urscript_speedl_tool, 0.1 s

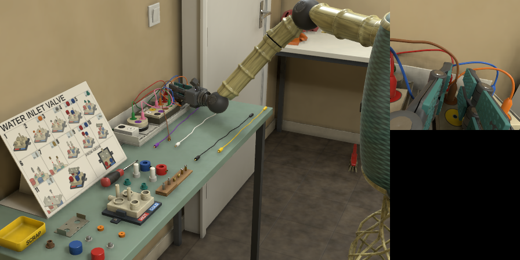R -86 831 2269, -75 0 66, 66 0 75, 20. Base. Camera 906, 0 41 91, 100 0 0

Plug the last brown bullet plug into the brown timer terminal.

speedl(in_tool([0.000, 0.000, 0.000, 0.00, 0.00, 0.00]), a=5)
rq_move(209)
set_base([0.000, 0.000, 0.00])
